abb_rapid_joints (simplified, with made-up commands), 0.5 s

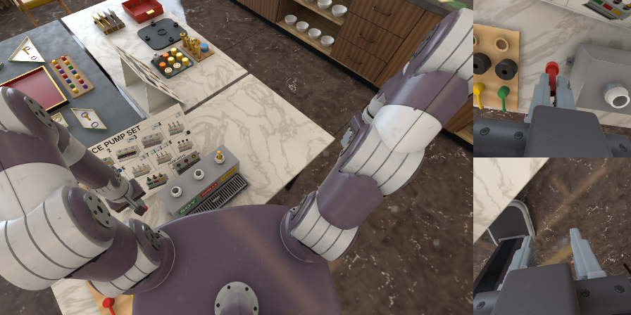R joints 45 38 -8 118 0 32 -45, 331 -457 1069, -1 0 -100, 1 -100 0, 48. L joints 28 6 58 114 -19 2 24, 256 293 963, 0 1 -100, 54 -84 -1, 11. Torso joints 837. Base. Camera 5 -11 1694, 46 -7 -89, -15 -99 0
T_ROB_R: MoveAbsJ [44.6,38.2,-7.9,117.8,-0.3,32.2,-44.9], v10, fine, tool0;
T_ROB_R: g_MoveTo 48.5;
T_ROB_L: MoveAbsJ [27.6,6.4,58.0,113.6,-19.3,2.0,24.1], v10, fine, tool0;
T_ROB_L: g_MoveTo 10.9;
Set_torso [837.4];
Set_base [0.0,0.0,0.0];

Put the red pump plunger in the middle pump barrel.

T_ROB_R: MoveAbsJ [44.6,38.3,-7.9,117.7,-0.2,32.3,-45.0], v10, fine, tool0;
T_ROB_L: MoveAbsJ [-0.7,20.9,24.4,130.7,-2.6,4.3,35.2], v300, fine, tool0;
T_ROB_L: g_MoveTo 8.0;
Set_base [-0.1,0.0,0.0];
